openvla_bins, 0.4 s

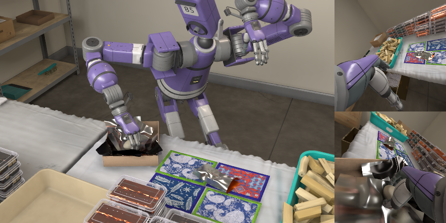R -142 134 1694, 1 85 53, 62 41 -67, 42, tips 15 19 124, 21 74 126, 4 76 126, -12 77 122. L 336 -219 1625, 1 85 52, -35 -49 80, 96, tips 15 12 123, 21 -106 124, 4 -106 125, -13 -107 122. Camera 1018, -1 -85 -52

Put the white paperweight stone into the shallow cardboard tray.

128 124 126 128 128 128 200 128 124 128 128 132 128 128 137 127 128 132 127 128 128 128 128 128 128 255 128 128 128 128 128 128 128 128 128 128 128 128
